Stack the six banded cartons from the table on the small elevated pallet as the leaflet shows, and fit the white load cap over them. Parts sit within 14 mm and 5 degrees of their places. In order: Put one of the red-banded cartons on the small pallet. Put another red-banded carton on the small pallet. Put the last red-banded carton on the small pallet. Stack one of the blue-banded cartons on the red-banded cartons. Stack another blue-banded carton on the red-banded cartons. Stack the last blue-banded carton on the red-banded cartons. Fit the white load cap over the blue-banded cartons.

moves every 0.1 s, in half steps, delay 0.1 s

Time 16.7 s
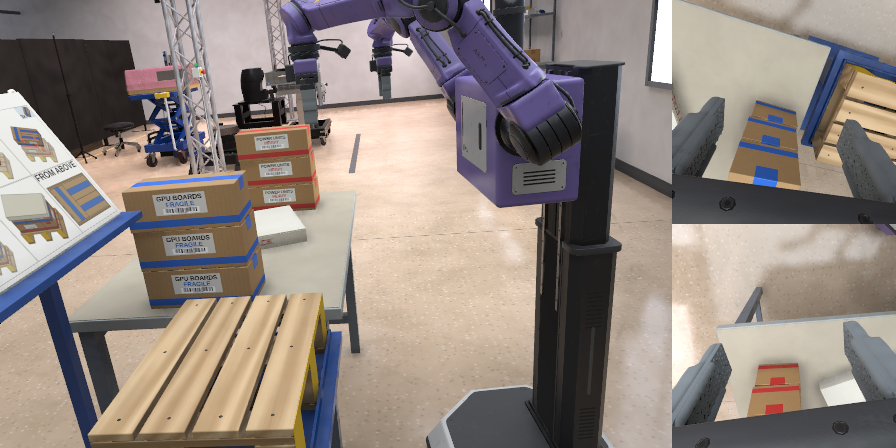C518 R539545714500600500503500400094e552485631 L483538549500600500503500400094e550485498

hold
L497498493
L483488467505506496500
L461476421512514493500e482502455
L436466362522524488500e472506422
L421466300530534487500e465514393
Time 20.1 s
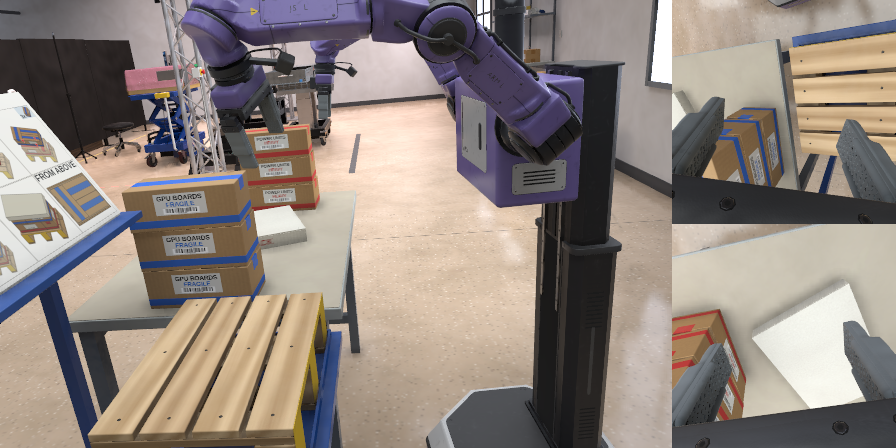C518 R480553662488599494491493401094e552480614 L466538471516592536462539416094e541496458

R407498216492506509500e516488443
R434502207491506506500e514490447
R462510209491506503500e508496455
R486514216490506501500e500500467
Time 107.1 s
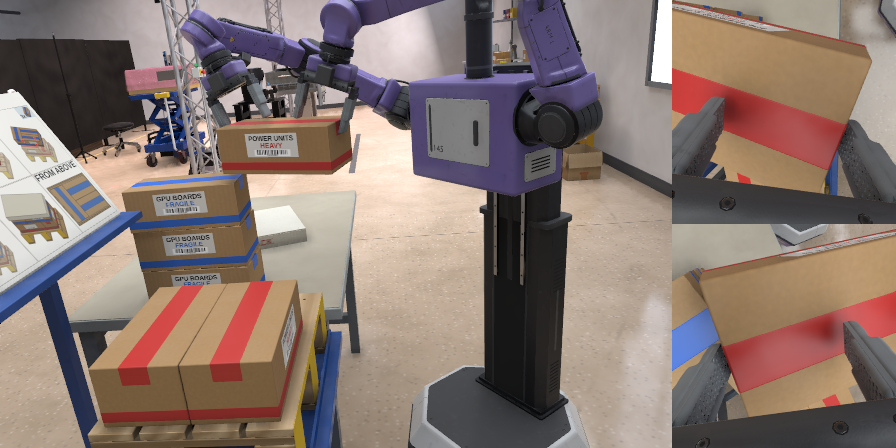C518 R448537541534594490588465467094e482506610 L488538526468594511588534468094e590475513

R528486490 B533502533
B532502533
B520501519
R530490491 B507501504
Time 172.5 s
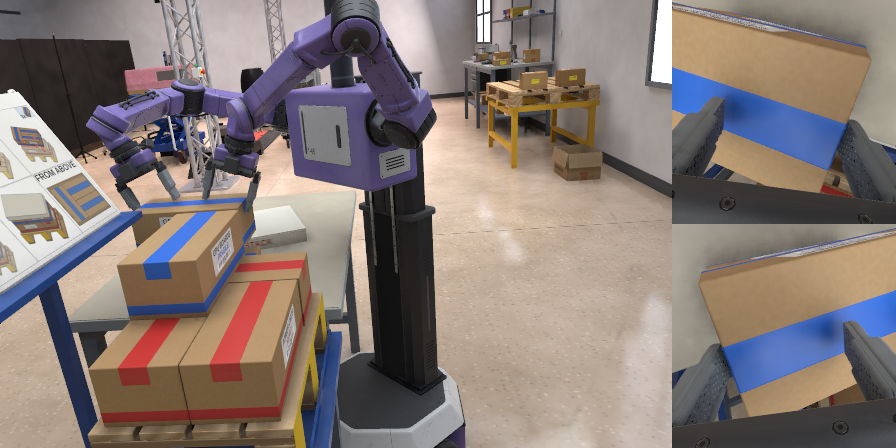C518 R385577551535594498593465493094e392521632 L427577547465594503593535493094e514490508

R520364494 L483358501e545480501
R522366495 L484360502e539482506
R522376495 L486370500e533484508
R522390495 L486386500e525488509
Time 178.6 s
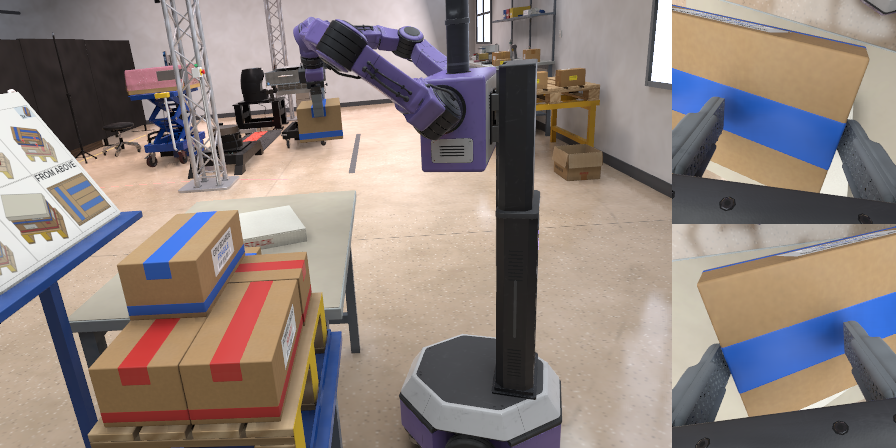C518 R483542689498594465494465406094e564502732 L481542647503594535494535407094e503502548

R503494411490546501500 L445496459510548499500
R503494408489546502500 L446496462510548499500
R501494407489546502500 L449496464511548498500
R500494406489546502500 L451496465509548497500e477536502
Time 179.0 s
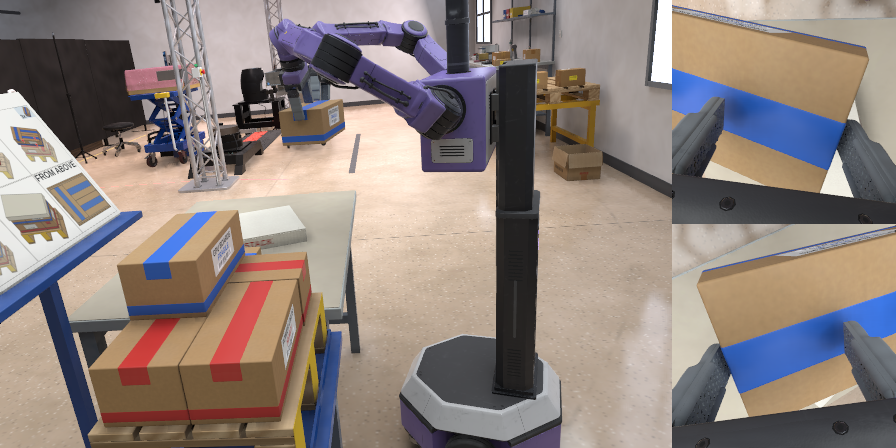C518 R483543678489594467470465411094e567497729 L470542638512594533470535411094e500507546

R498494405491546503500 L453496466509548497500e476534508
R496494404491546503500 L453496469509548497500
R495492403491546506500 L457496471509548497500
R493494405491548506500e501464443 L460496474508550496500
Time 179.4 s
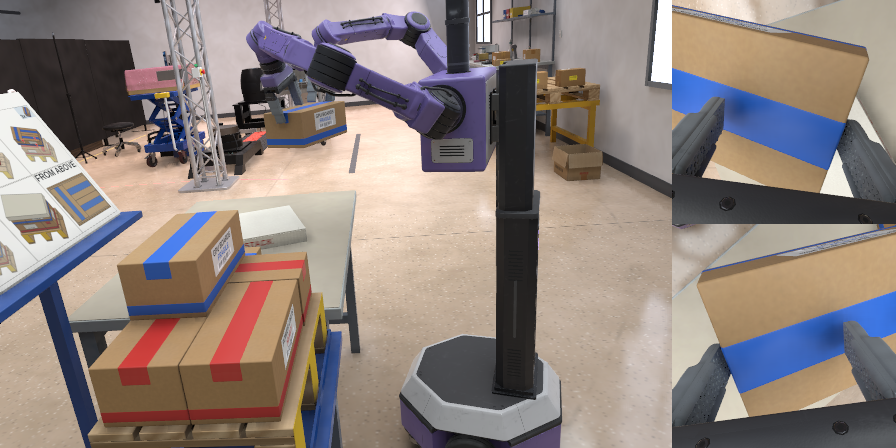C518 R483543666481594471448465422094e568490722 L461542630520593529449536422094e496511547

R492492404491548506500 L462496475508550496500
R489492404491546506500 L464496479508548496500
R487492410491542506500 L469496482509546494500
R485494421493538507500 L476496486508540496500
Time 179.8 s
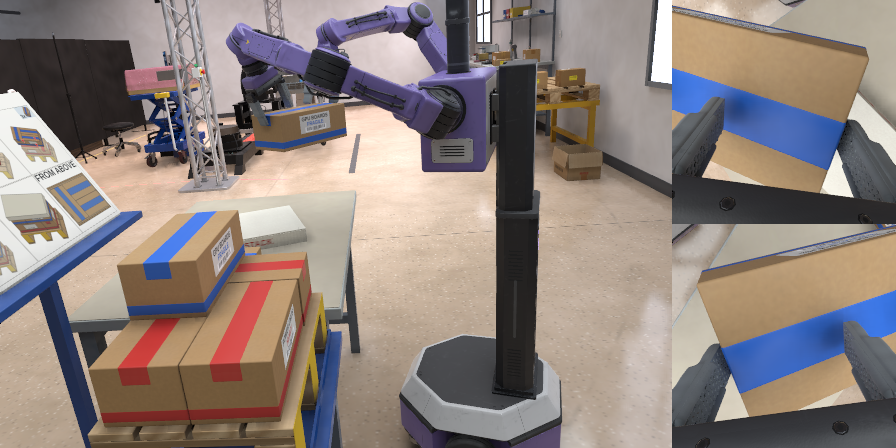C518 R483543653474594477431465437094e568484711 L452542624527593523431536437094e494513553

R485494435493530507500 L487496494506532494500
R486492452493520507500 L497496501506522494500
R488492471493512507500
hold
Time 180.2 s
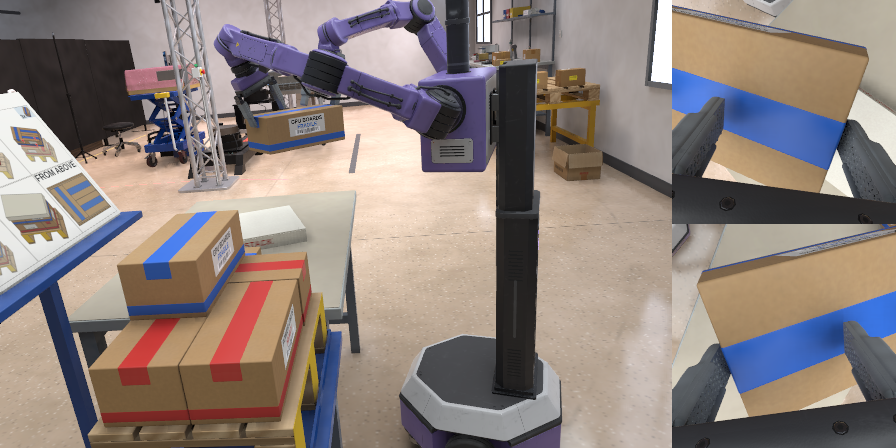C518 R483543645471594481423465447094e568482703 L448542622530594519423535447094e493513557

hold
hold
hold
B498500502
L517494514 B492500509
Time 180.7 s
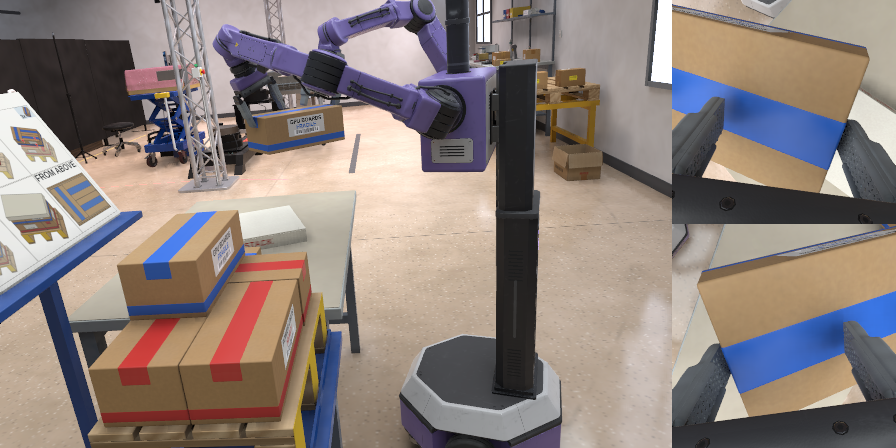C518 R483543645471594481422465447094e568482702 L448542621530594519423535447094e493513557

R491492489 B482500520
L523492508 B472499531
R498488482 B464499542
B456498551
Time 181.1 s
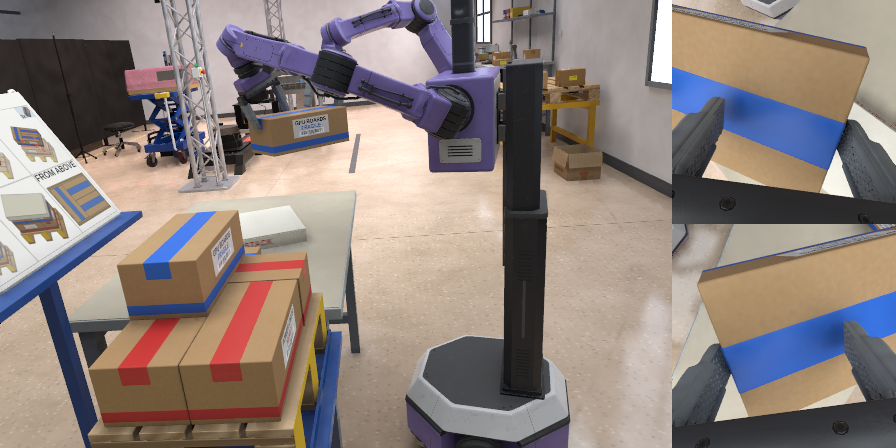C518 R489543636472594479426465443094e572482696 L456543610529594521426535443094e508513546

L519494510 B448497558
R493492488 B442496565
R496492488 B437496569
L521492516 B432495573
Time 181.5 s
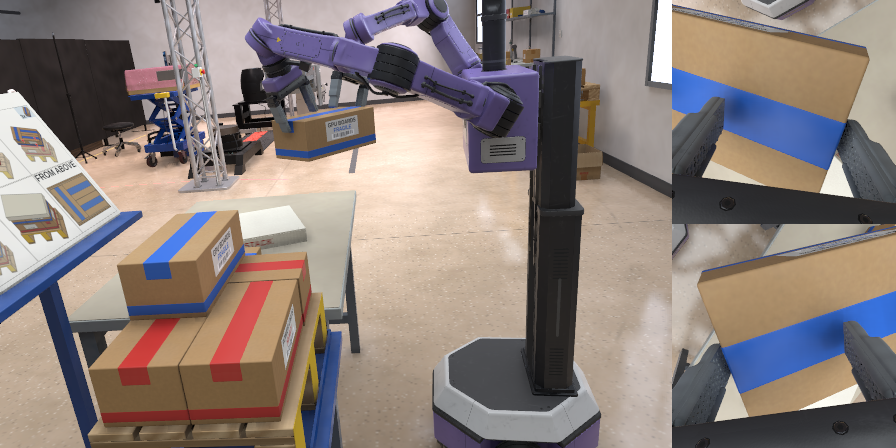C518 R510543610477594474437465431094e581482684 L482543579524593526437536431094e547513524

B429495576
B428495578
B428495577
B429495577
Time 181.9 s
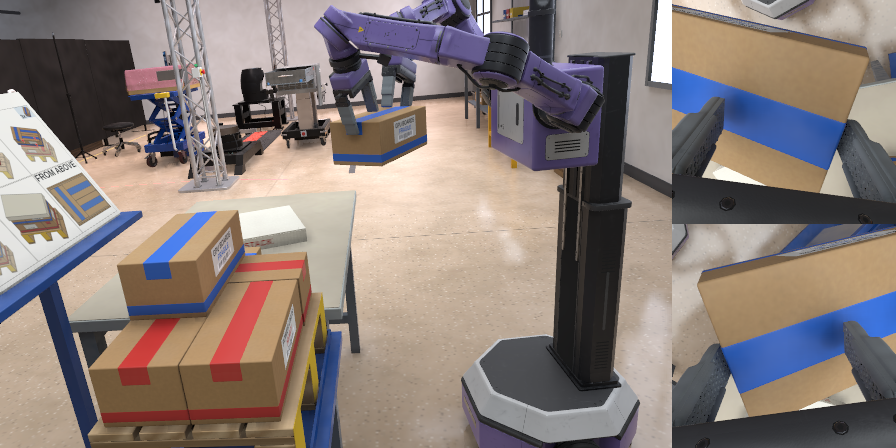C518 R544543583483594470454465418094e597482672 L524543547518593531454536418094e599513508

L509494523 B432495574
B436495570
B441496564
B447497556
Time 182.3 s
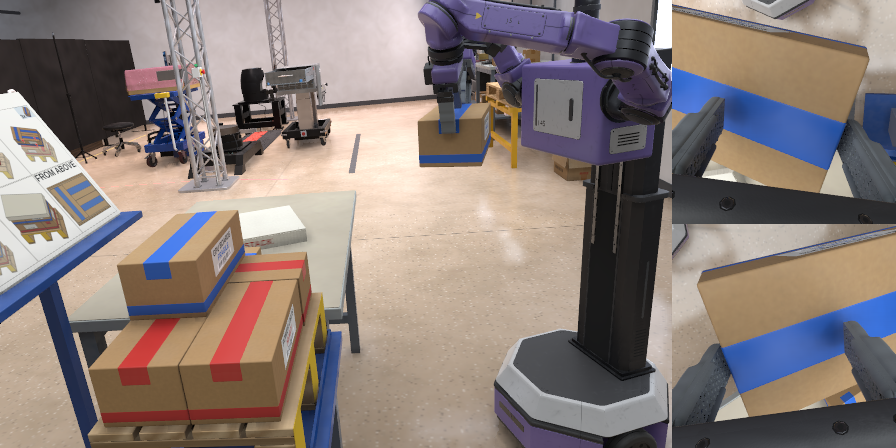C518 R581543566490594466473465410094e612482664 L569542526511593534473536410094e649513505

L500496526 B454497548
B462498541
L496498524 B471498531
R493494486 L495498523 B480499520
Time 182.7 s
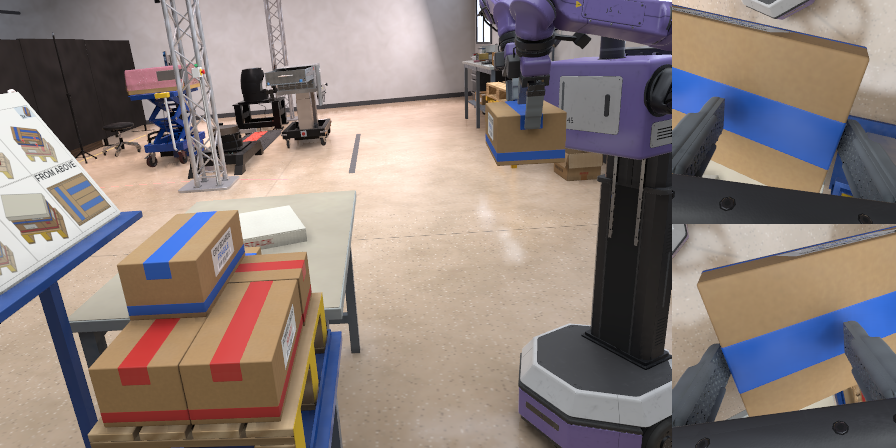C518 R607542560494594465486465407094e623482661 L601542518506594535486535408094e680513508

B490499510
L491498525
R492496487
L496498524510504499500
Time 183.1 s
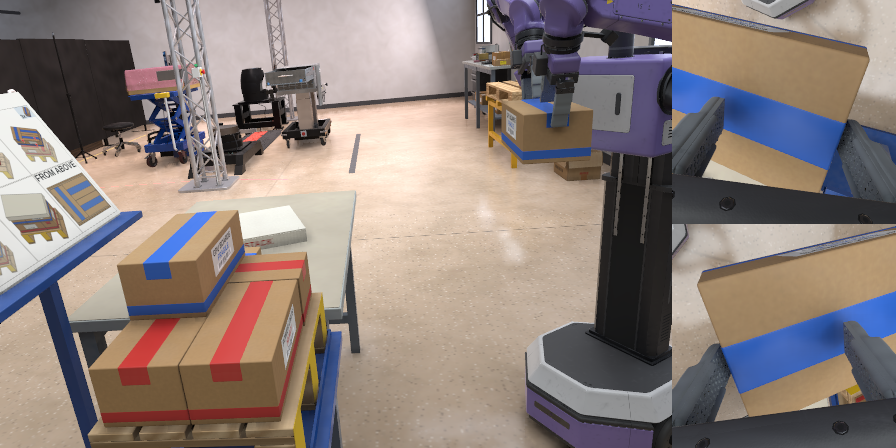C518 R611543559495594465488465407094e625482661 L606542518505594535488535407094e683513509

hold
hold
hold
hold
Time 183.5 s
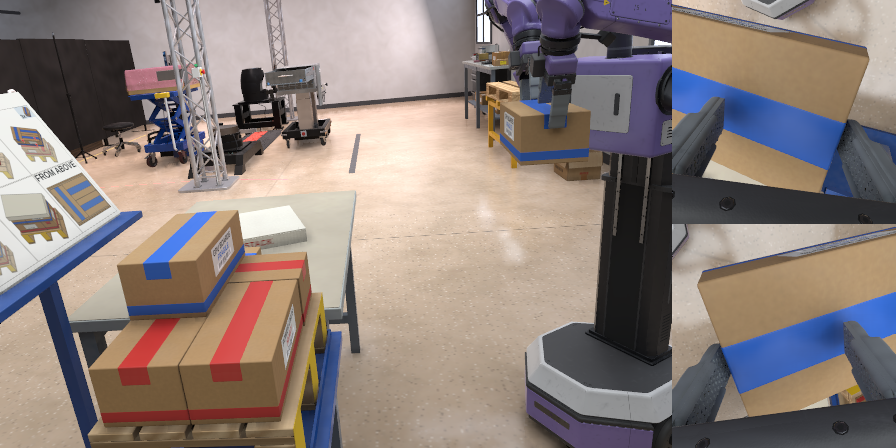C518 R611543559495594465488465407094e625482661 L606542518505594535488535407094e683513509

hold
hold
R500492486
hold
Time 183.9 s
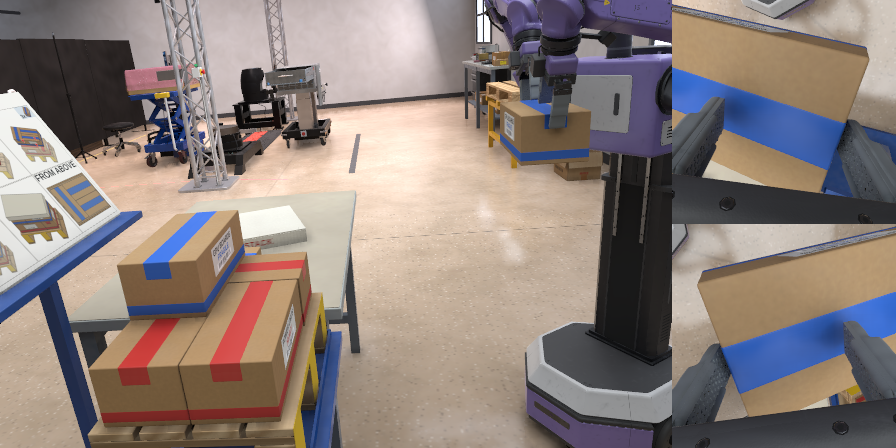C518 R611543559495594465488465407094e625482661 L606542517505594535488535407094e683513509

hold
hold
R492492490490498501500 L497496527510500499500 B500500500
R484492495490496501500 L495496530510496499500
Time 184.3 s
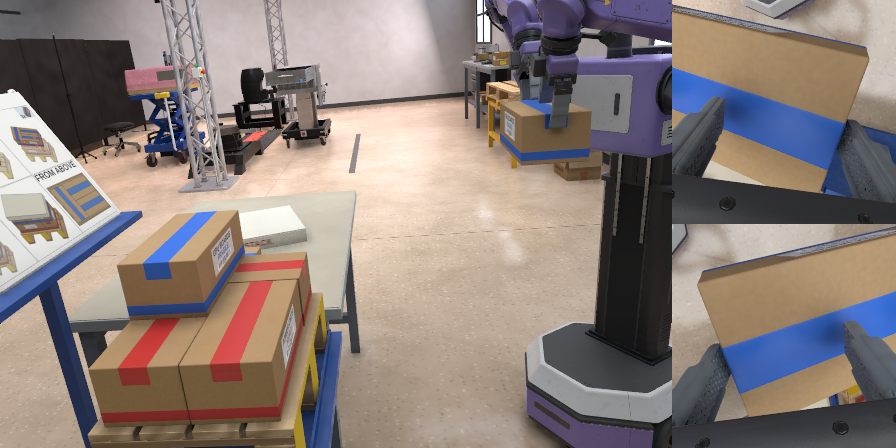C518 R611543559496594465488465407094e624482661 L606542518505593535488535407094e683513509

R466492504490488501500 L486494539509490501500
R449494512490482501500 L477494549509484501500
R430494523490474501500 L465494561509476501500
R415494530490468501500 L457496570509470501500
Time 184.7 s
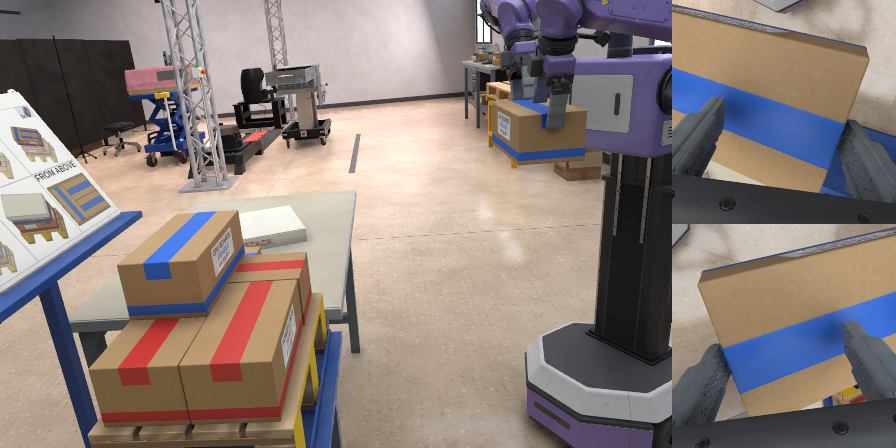C518 R604543562499594465497465406094e619484664 L603542521502594535496535407094e683513510

R406494534491464499500 L452496576509466501500
R400494535491462499500e430554533 L450494580509462501500
R401494533491462499500e434556528 L452494581511462502500
R405494531489462498500 L452494581511462502500e480496516
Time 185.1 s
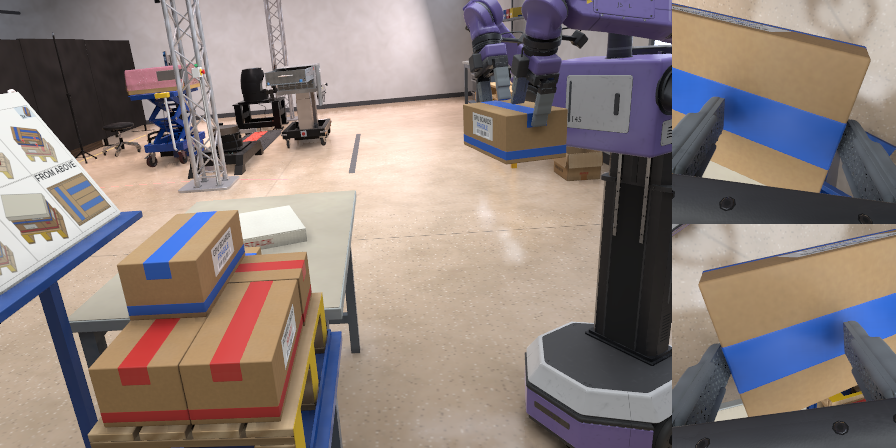C518 R588542570506594466516465408094e609491670 L595543529494594534516535408094e680510512

R416494526489466498500 L454494577511468502500
R430496519489470498500 L458494571511472502500
R452496511491478499500 L469494558509480504500
R470494502491484499500 L478492548509486504500
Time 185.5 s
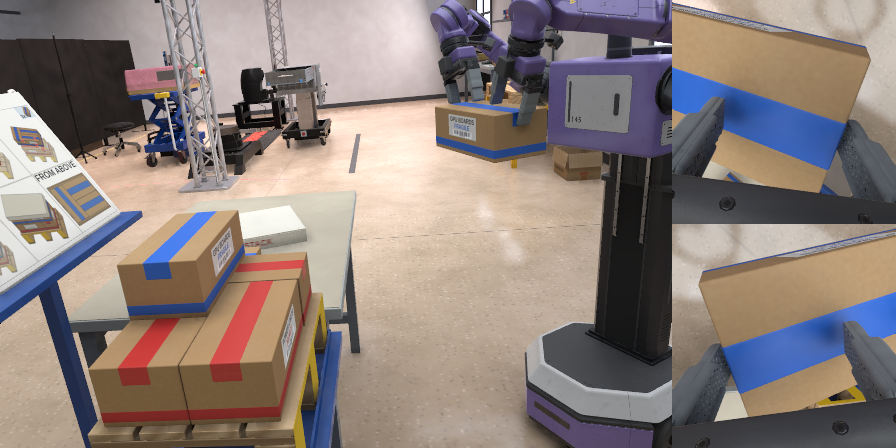C518 R575543576513594467532465412094e603498671 L589543537488594533532535412094e678509515

hold
hold
L496494524
hold
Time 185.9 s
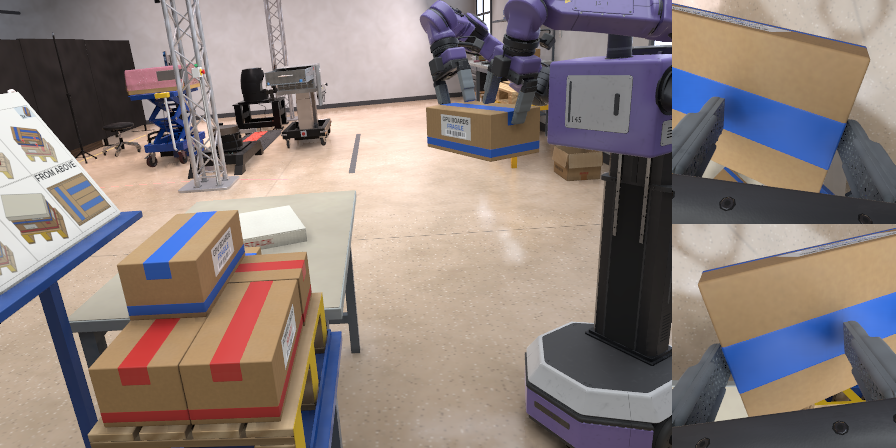C518 R572543577513594468535465413094e602499670 L588542538487594533535535413094e677509516

hold
B503500500
B511500499
B522500498
B534500499
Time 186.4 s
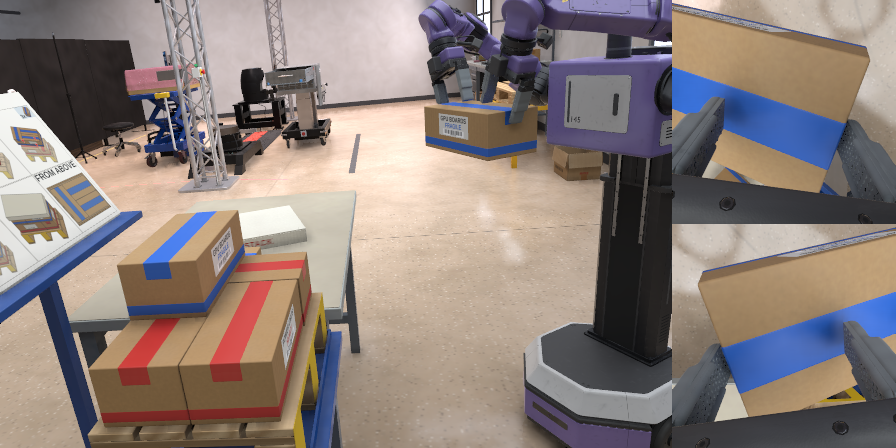C518 R569542577512594467534465413094e598499669 L584542538487594532534535413094e672509514

B544500501
B553500500
B560500497
B565500496
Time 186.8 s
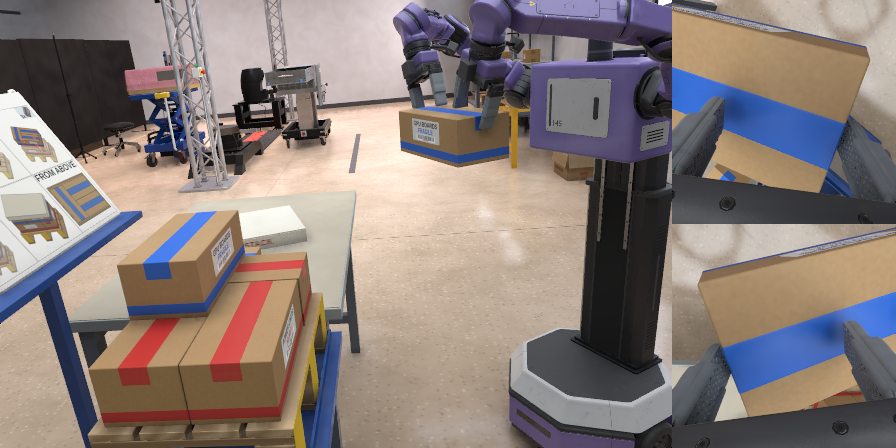C518 R548542568512594467533465412094e580499661 L563542529487594533533535412094e652509505

B568500495
B568500494
B566500494
L499494523 B562500495
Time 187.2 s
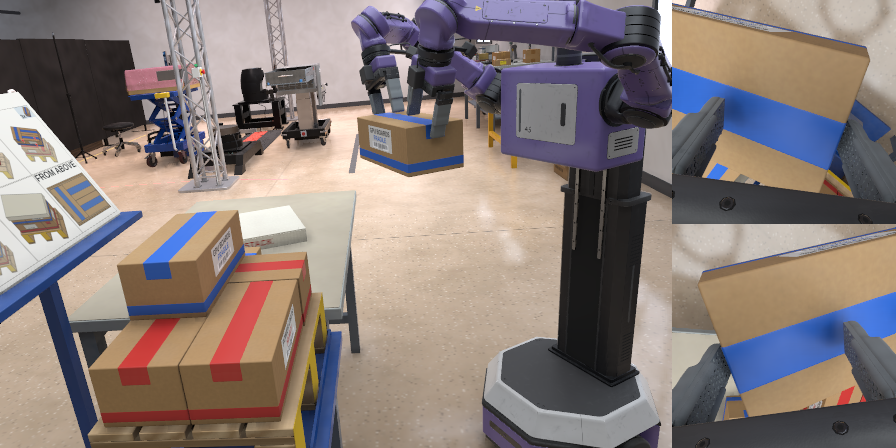C518 R522543558512594467532465412094e555499650 L536543519488594533532535412094e625509493

B557501495
B548501495
B538500495
B527500495
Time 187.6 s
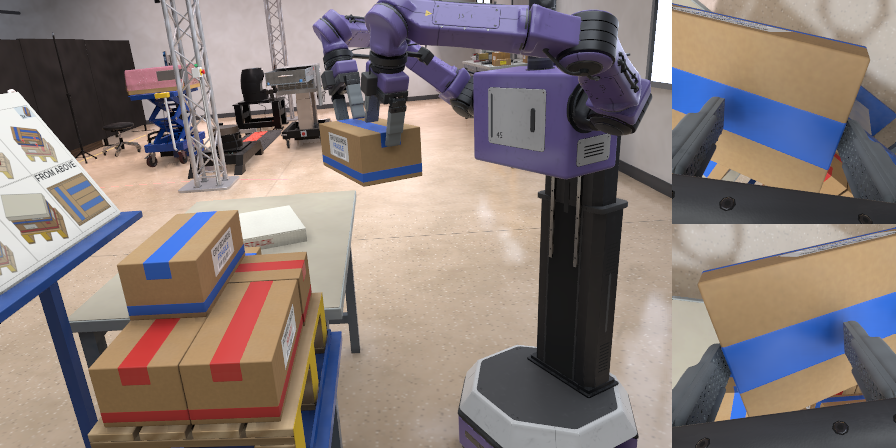C518 R502543551512594467531465411094e537499642 L515543511489594533531535412094e604509484

B516501498
B508501499
B510501497
B520500496
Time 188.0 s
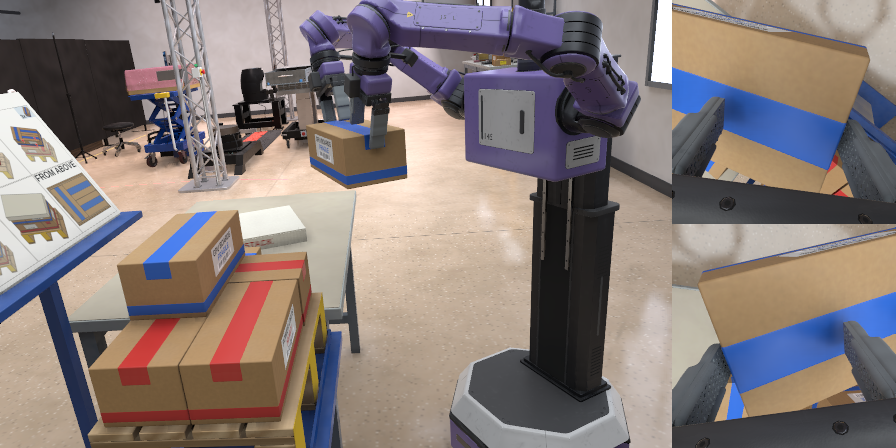C518 R498542549511594467531465411094e532499640 L512542510488594533530535411094e599509482

B532500495
B543500495
B552500495
B559500493
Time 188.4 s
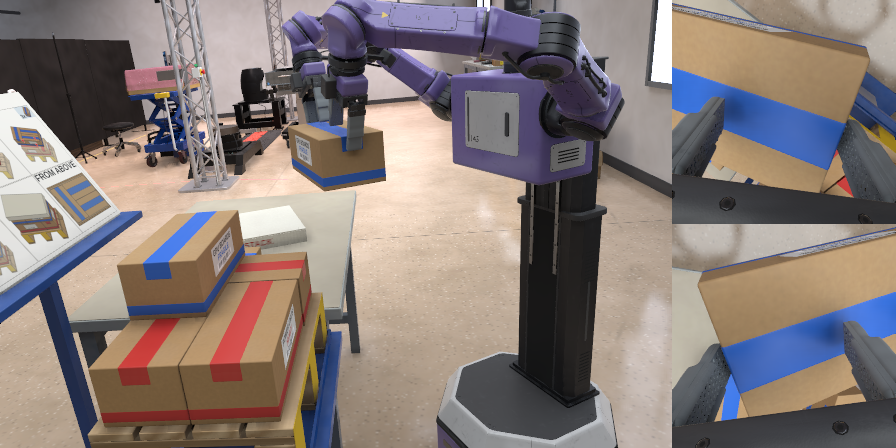C518 R482543544511594467529465411094e517499635 L495542504489594533529535411094e582509476

B564500493
B567500492
B569500492
B568500492
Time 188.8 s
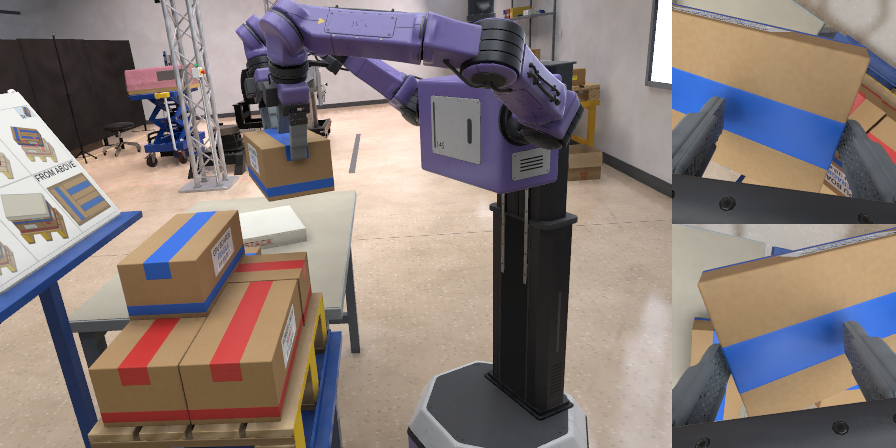C518 R456542536510594467528465410094e493499626 L468542496489594533527535410094e555509465

B564500493
B558500493
B550500494
B541500495
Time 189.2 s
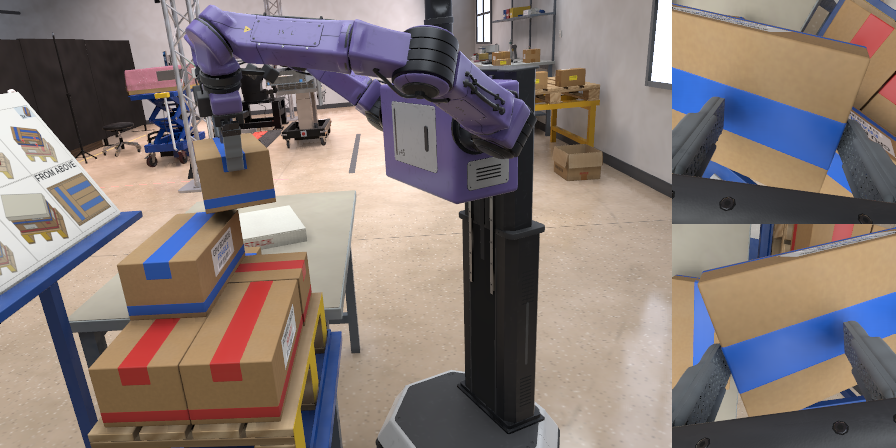C518 R431543528510594467526465410094e471499618 L443543488490594534526535410094e530509457

B530500496
B519500498
hold
hold
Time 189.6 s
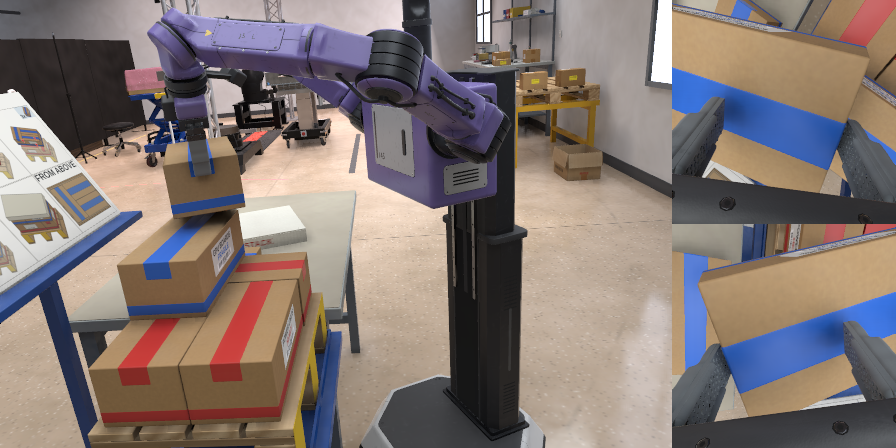C518 R422543526510594466525465410094e463499615 L433543486491594534525535410094e520509454

hold
hold
hold
hold
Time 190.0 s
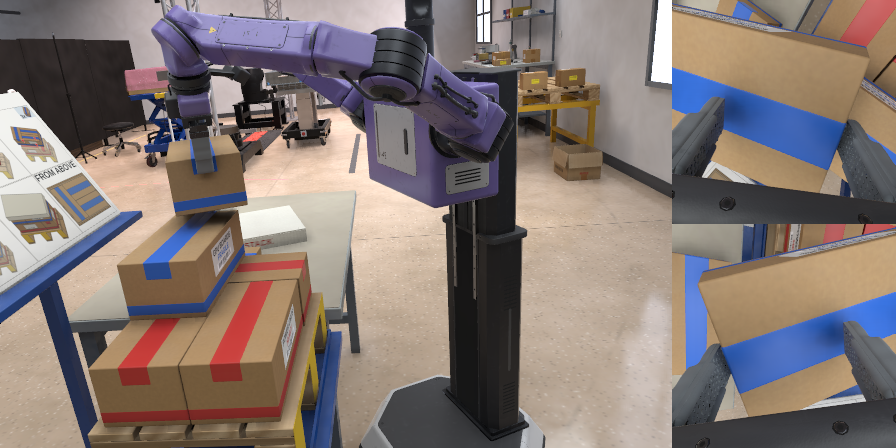C518 R424542526509594466525465410094e463499615 L435542486490594534525535410094e521509454

hold
R513492484
hold
hold
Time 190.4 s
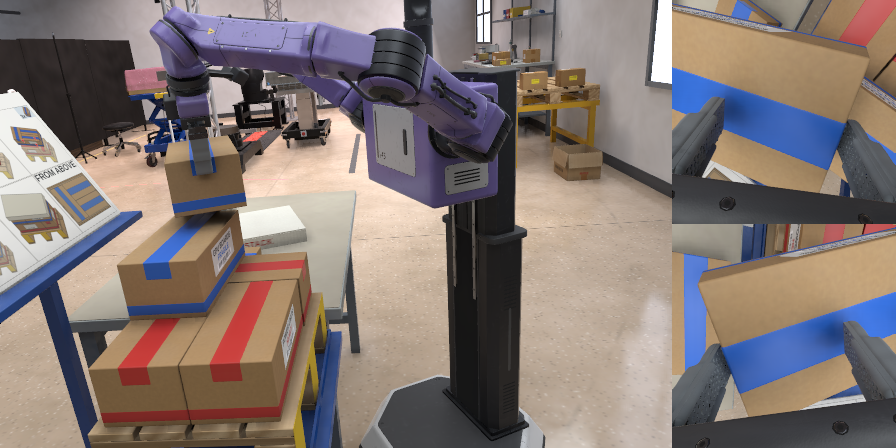C518 R424542526509594466525465410094e463499615 L435542486490594534525535410094e521509454

hold
R515494477491502496500 L503496514
R526494467489504498500 L510494507511506502500
R544492452491508499500 L522494488511510502500
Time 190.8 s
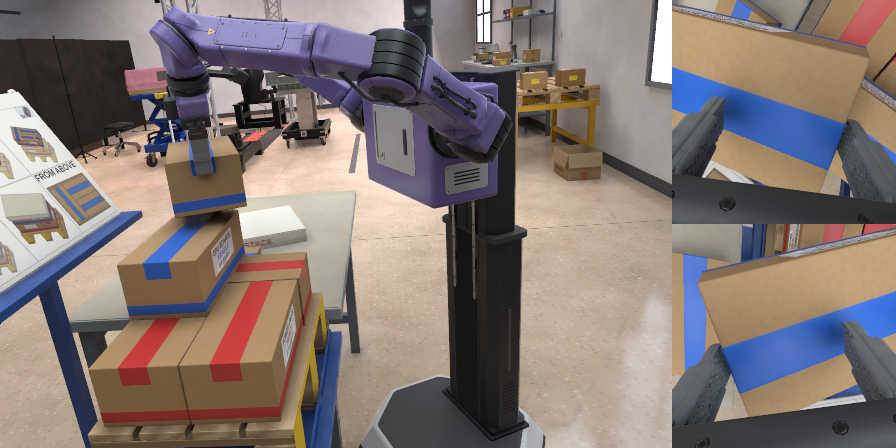C518 R424543526509594466524465410094e463499615 L435543485491594534525535410094e522509453

R560492434491512499500 L533494469511514502500
R577492416491516499500 L545494450509518501500
R588494403491520499500e525474459 L552494436509522501500
R595494395491522499500 L557494428509524501500
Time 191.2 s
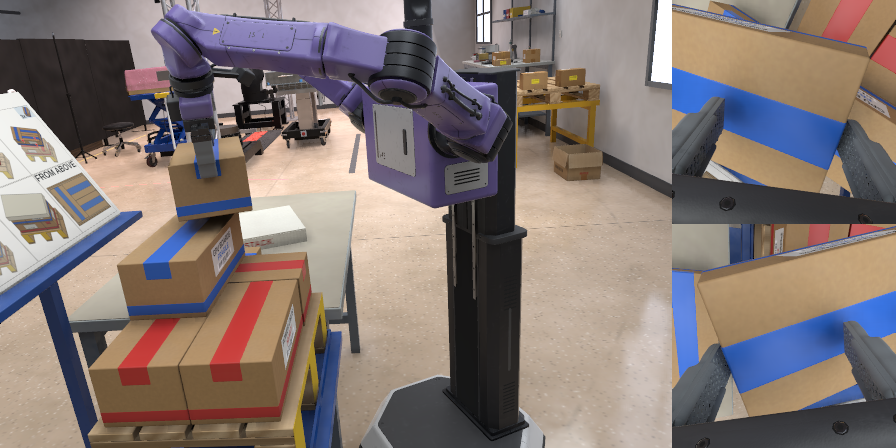C518 R433543517506594466517465408094e467495611 L441542475494594535518535408094e526510448

R599494393491522499500 L558494426509526501500e538522460
R599492390489522498500 L560494427509526501500e540524462
R599494390489524498500 L560496427509526501500
R597494394489522498500 L559496429509526501500
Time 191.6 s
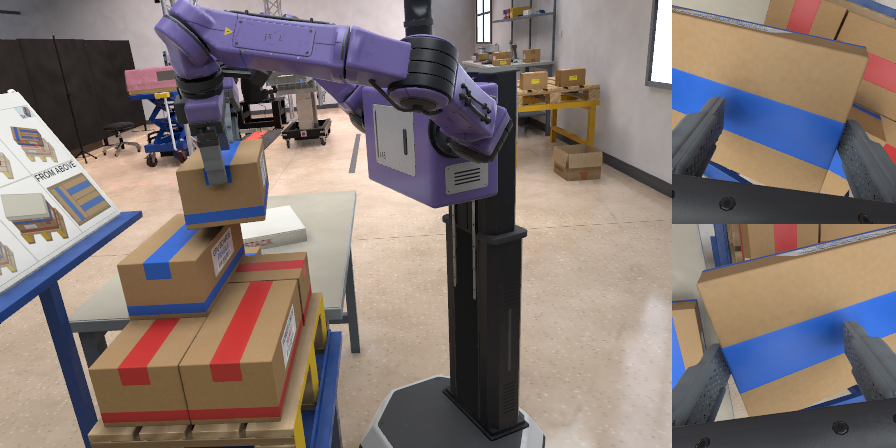C518 R447543502502594465506465406094e473491601 L450542460498594535506535407094e532513442

R592494397491522499500 L556496434509524501500
R578492410490520501500 L549494448509522501500
R562494424490516501500e533496450 L539496463509518501500
R542498447e518500469 L525500483
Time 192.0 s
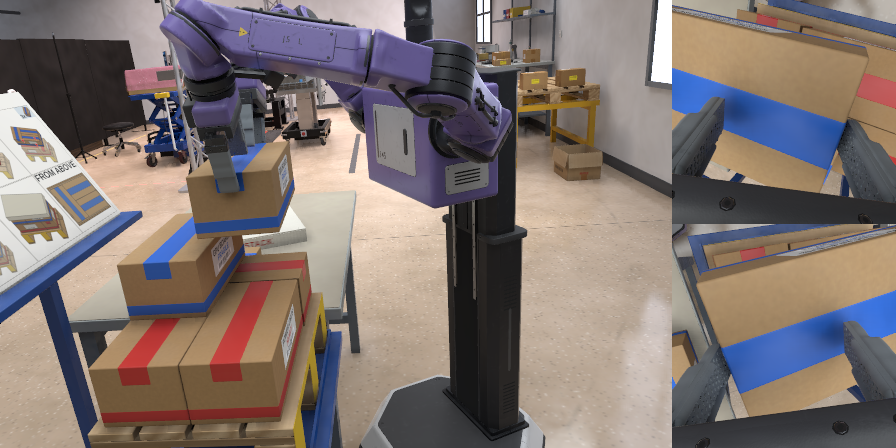C518 R460543489498594466496466406094e481488590 L458542447502593535496535407094e537514439

R524506463488506500500 L513508502
R511526476 L506526513
R505548482 L501550520e505532482
R503578485 L501580520
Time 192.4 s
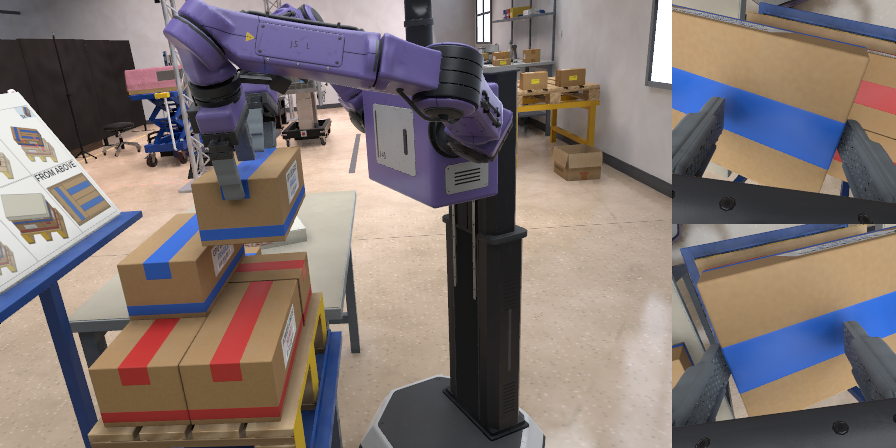C518 R463547487497594465494465407094e482488588 L460546445503594535494535407094e539516437

R503600485 L500604522
R501608484 L500612522
R502600487 L502604523
R502576487e486520486 L502580523
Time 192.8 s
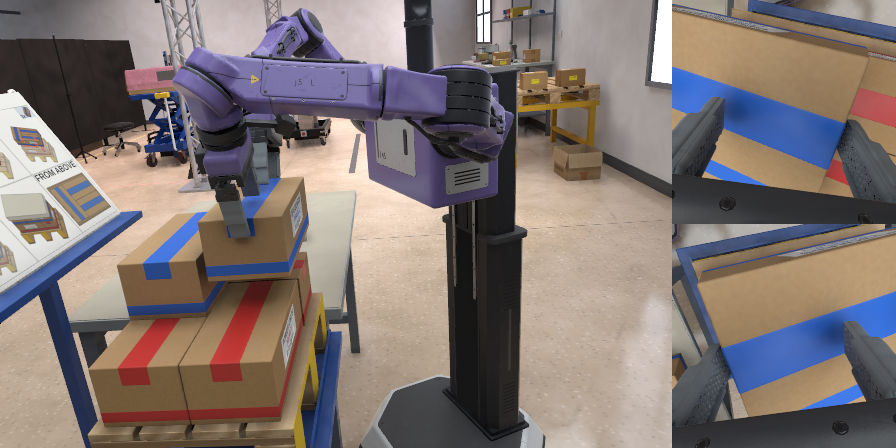C518 R463564486497594465494465407094e480491586 L460563445503593535494536407094e541524434

R502550487e488516490 L503554524
R502524487 L502530523
L502512523
hold
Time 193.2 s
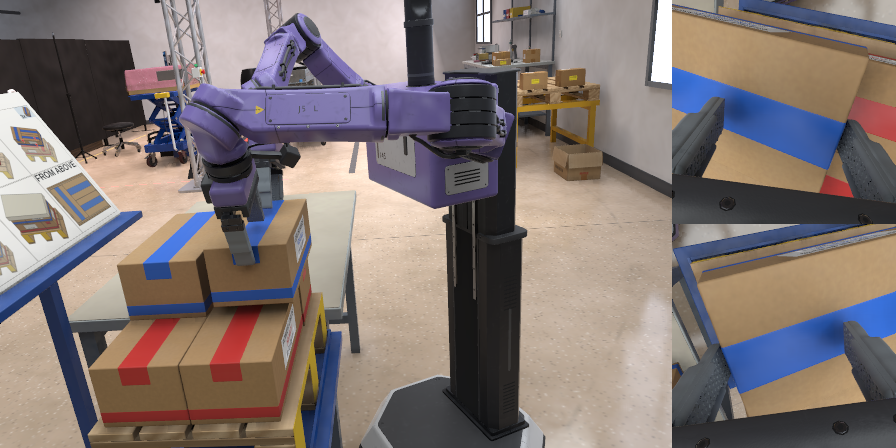C518 R463571486497594465494465407094e478493585 L460571445503593535494536407094e542527432

hold
hold
R497490486 L495494523510504499500
R492488487490504501500 L491492525
R487492487 L485496526510506499500
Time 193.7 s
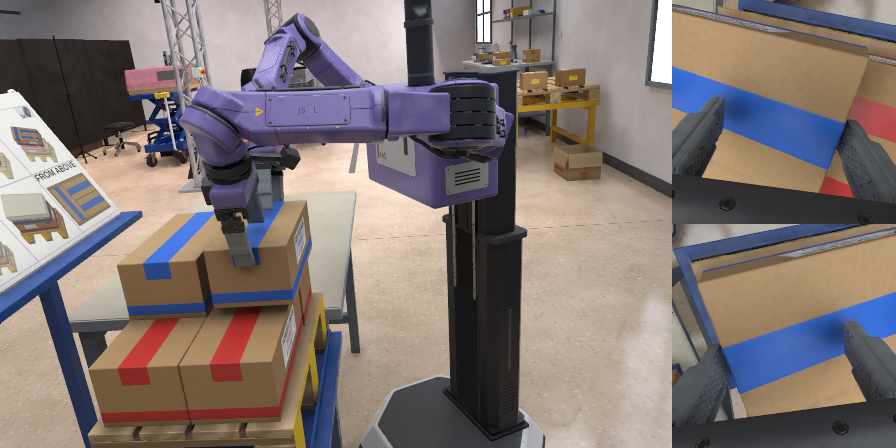C518 R462571487497594465493465407094e478493585 L459571445503593536493536407094e541526433

R484498487 L483502525
R487506487 L486512524507504500500
R491512485 L492518523e488516500
R495510485 L497518522
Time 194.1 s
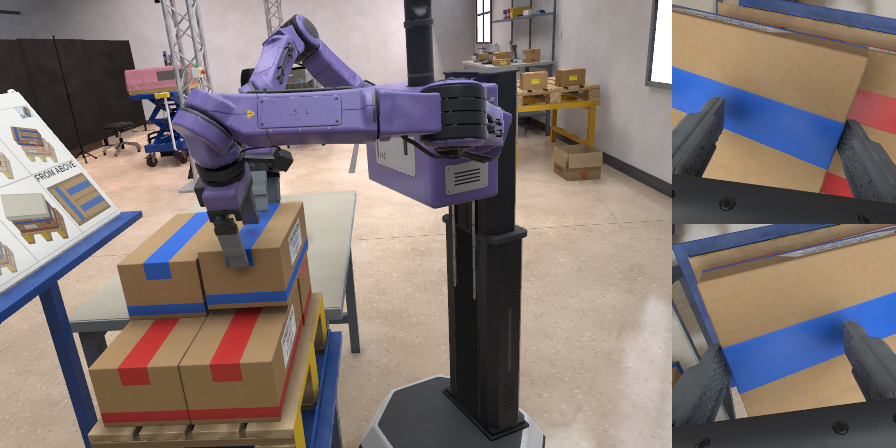C518 R460573487497594465492465407094e477494585 L457572445503594535492535407094e539527433

R500508486 L500512522
hold
hold
R500498486
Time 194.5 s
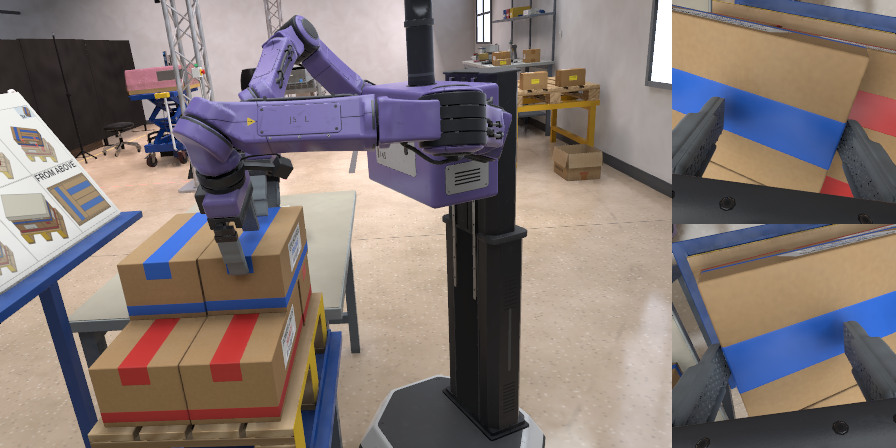C518 R460574487497594465493465407094e477494584 L457574445503594535492535407094e539528433

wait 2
R500498493 L500498514
R501498503 L498496506
R501496513 L498496496
R503492521 L499490487
R503478521 L498478484
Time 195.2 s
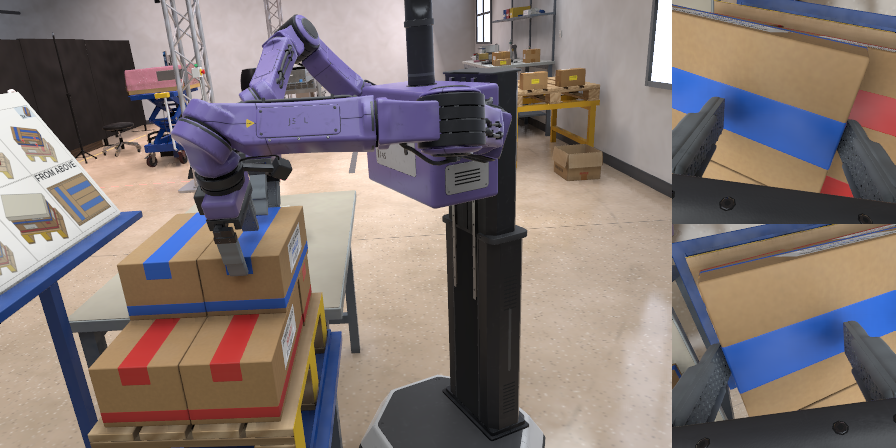C518 R460574488497593462492462408094e477493586 L457574445504593537491538408094e538528433

R501460513 L499460487
R501442506500500500500 L500442493
R501432503 L501432498
R498438506500498500500e501490520 L501440506500498500500
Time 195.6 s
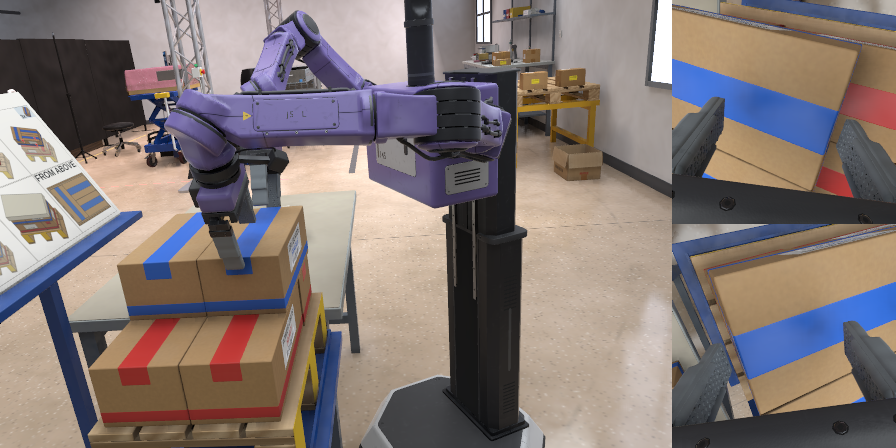C518 R461568490496592461492461408094e478490590 L456568443504592539491539408094e537525435

R493454514500496500500 L500454514500496500500
R483476529500492500500 L497474529500492500500
R474488547500486500500 L496488546501486498500e512498496
R462496568500478500500 L495496566500480500500
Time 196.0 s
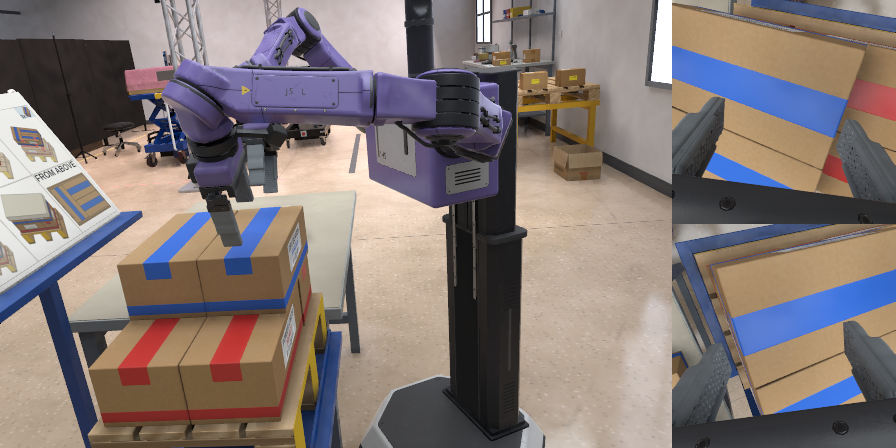C518 R459561493497592461495461408094e477489595 L456561446503592539494539408094e537523435

R453498586500474500500 L495498583500474500500
R445500598501470498500e451526592 L495498598500470500500
R443500601501470498500e453534593 L497498603500468500500
R442500603501468498500 L496500605502468501500
